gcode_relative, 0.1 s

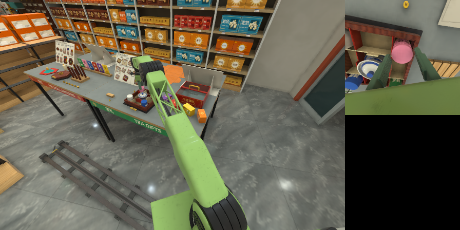R 1156 160 83, 0 0 -100, 93 -36 0, 58. Base. Head -16 43. Camera 19 172 746, 70 -20 -69, -28 -96 0

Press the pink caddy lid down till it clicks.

G91 G1 X0.2 Y-0.4 Z1.5
